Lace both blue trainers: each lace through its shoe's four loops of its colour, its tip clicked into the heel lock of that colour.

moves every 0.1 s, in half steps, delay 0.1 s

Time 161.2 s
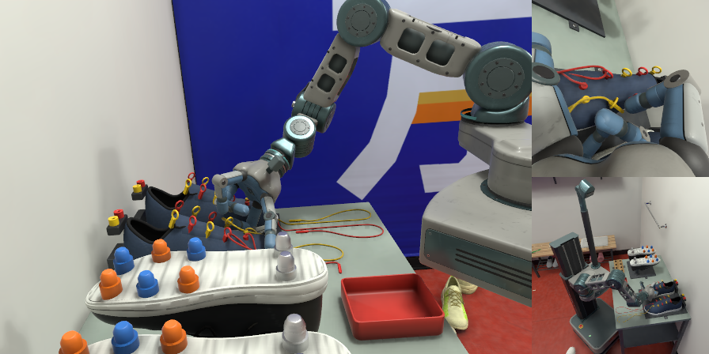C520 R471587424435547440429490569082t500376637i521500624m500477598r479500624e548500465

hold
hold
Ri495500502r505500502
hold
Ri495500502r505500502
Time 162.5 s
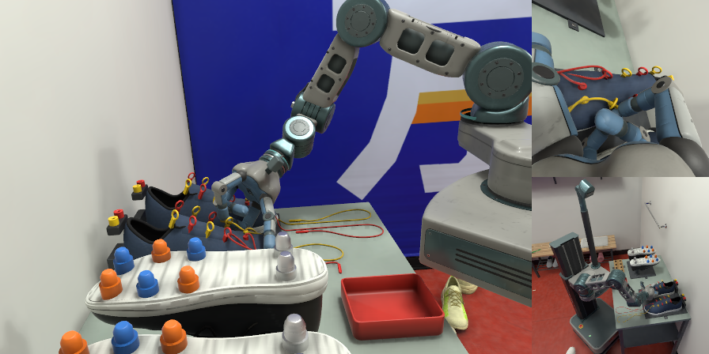C520 R471587424435547440429490570082t500376637i509500628m500477598r492500629e548500465

Ri493500495
Rr507500494
R502500502498504502500
R501500504496510501500
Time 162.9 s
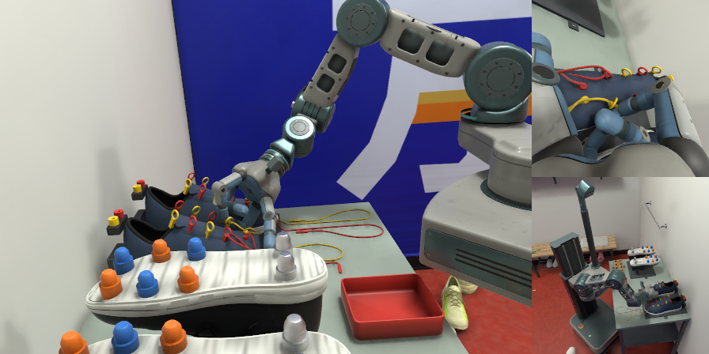C520 R471587424435547440429490570082t500376637i508500629m500477598r492500629e548500465

R501500510492516499500
R500498516490520499500
R499492522492518501500
R501482524496516499500
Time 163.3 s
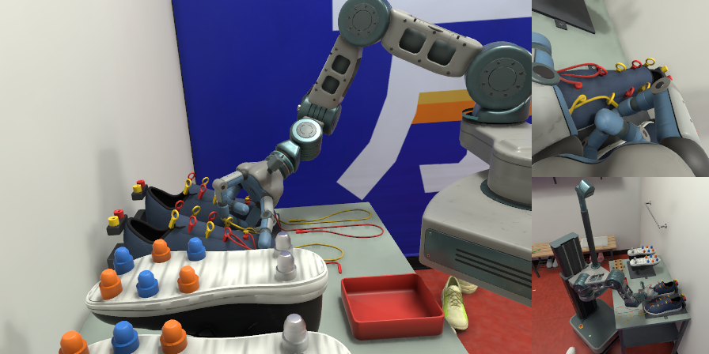C520 R471587427428544446438495578082t500376637i508500629m500477598r493500629e549500465

R514466530503514494500
R530450530512514487500
R551432529523514481500
R567420527532516474500
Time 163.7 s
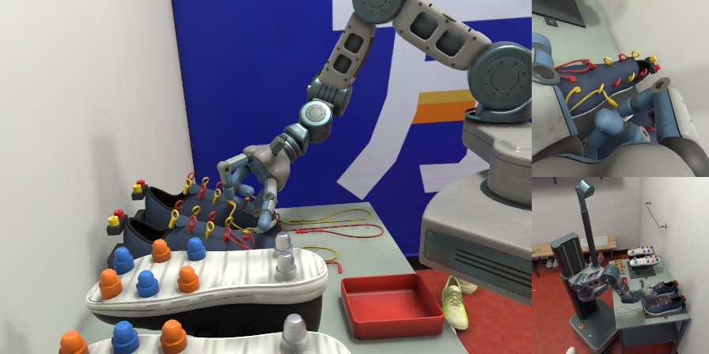C520 R475579434426550456446494584082t500376637i508500629m500477598r493500629e556490464

R575412528536516468500
R577412528539518465500
R577412530537522465500
R576410532537524465500
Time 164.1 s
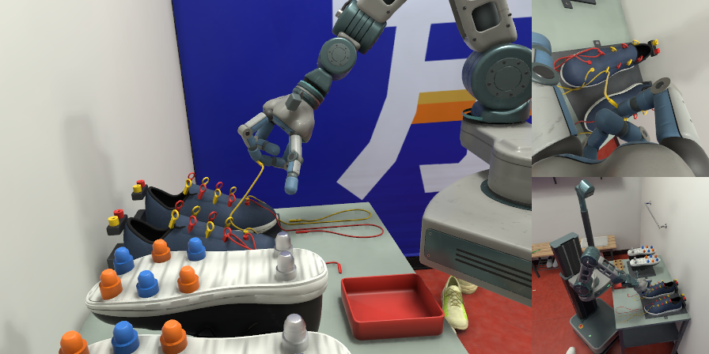C520 R491561440435574481454482587082t500376637i508500629m500477598r493500629e581466449

R577410530535524464500
R575418528533524464500
R568450519523520463500
R560492506513516465500
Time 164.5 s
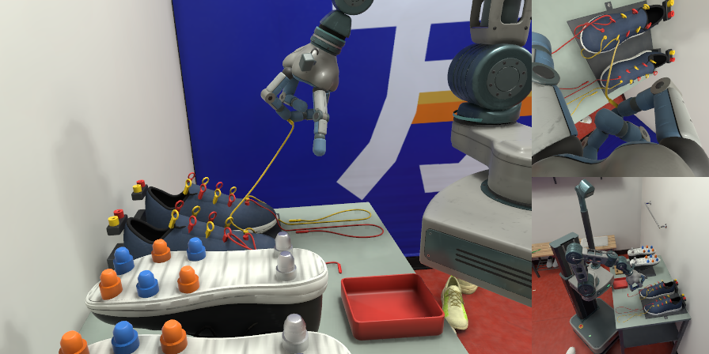C520 R508544448454588510463471588082t500376637i508500629m500477598r493500629e604461442

R545548492500506468500
R535590478490500470500
R530614474484496470500
R530622470482494471500
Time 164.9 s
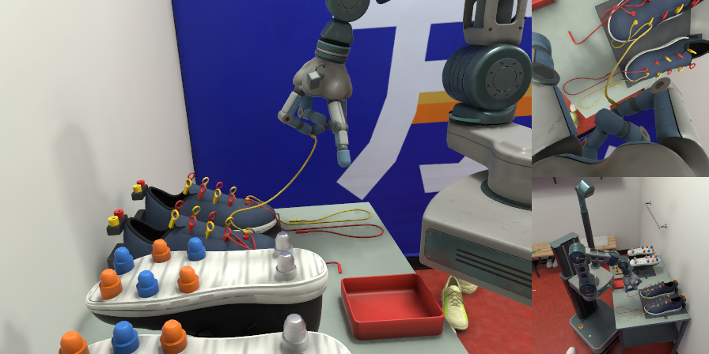C520 R518556446475596510461481590082t500376637i508500629m500477598r493500629e600461442

R530624470481492473500
R530620472481492475500e402528507
R527616475481492475500e399542513
R525610479485492478500
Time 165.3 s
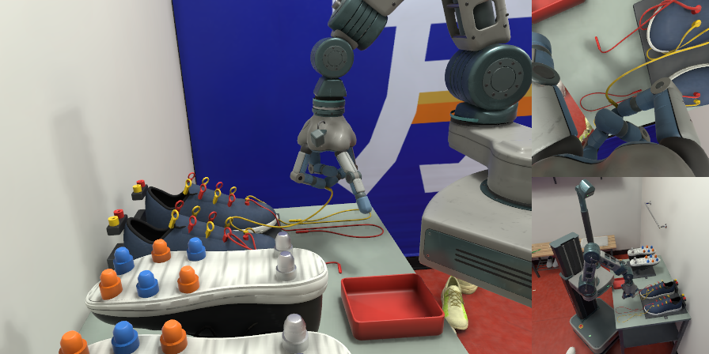C520 R524583439495600496454501589082t500376637i508500629m500477598r493500629e580464442

R514594488490492485500
R504578499493496491500
R499564508496498497500
R495552509
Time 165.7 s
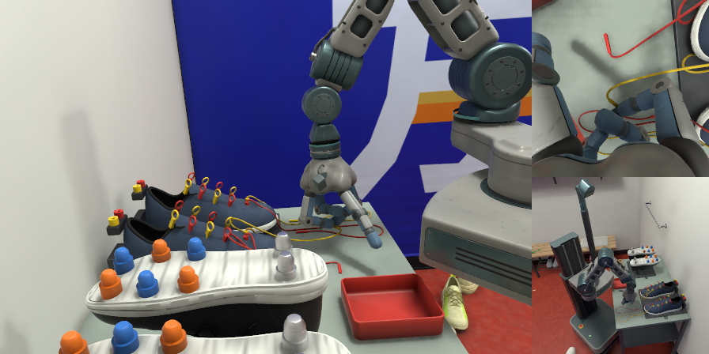C520 R527602437507599489451513586082t500376637i508500629m500477598r493500629e560474444

R495538507
R497524506
R499510504
hold
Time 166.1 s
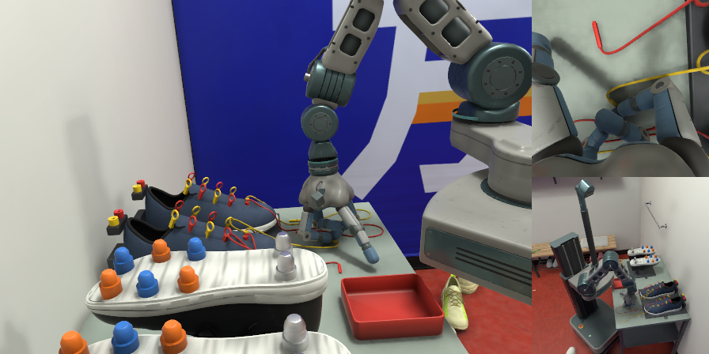C520 R527610439507599489451513586082t500376637i508500629m500477598r493500629e553480445

R500500500
hold
hold
Ri499500500r490500508
Ri499500500r494500500
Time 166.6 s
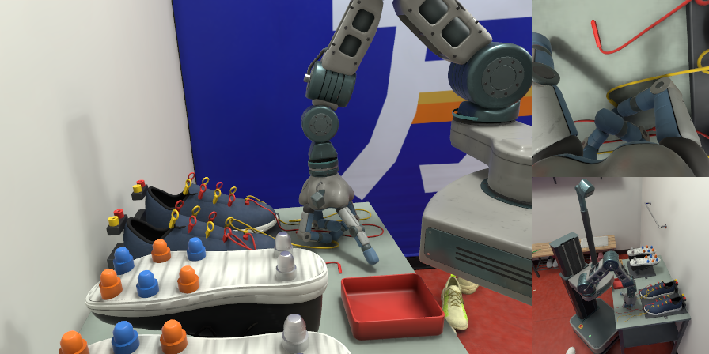C520 R526610439506599489451512586082t500376637i508500629m500477598r493500629e553480446

Ri500500499r492500504
Ri501500500r489500507
Rr489500507
Rr489500507
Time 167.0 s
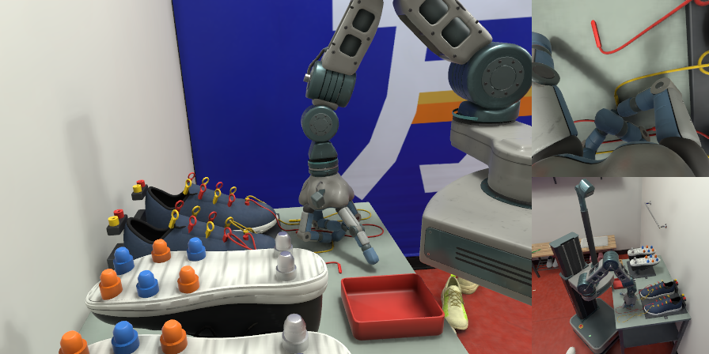C520 R526610439506599489451512586082t500376637i508500629m500477598r485500633e553480446

Rr489500507
Rr489500506
Rr489500506
Rr489500506
Rr489500506
Rr489500506
Rr489500506
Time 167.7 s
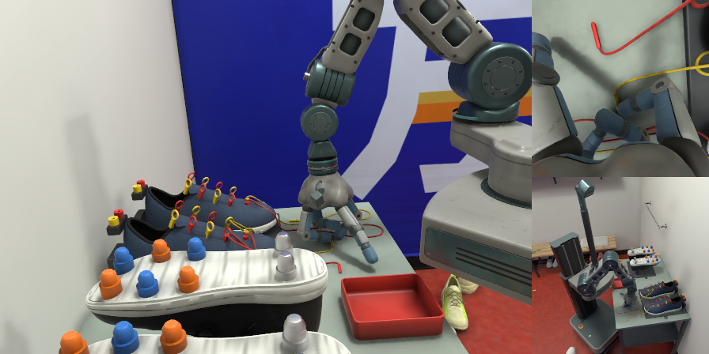C520 R526609439506599490451512586082t500376637i508500629m500477598r477500635e553479445

R504500503r489500506
R504494501500502500500r489500506
R504484501500508500500r488500505
R502474498498516500500r488500505
R503466494498530500500r488500504
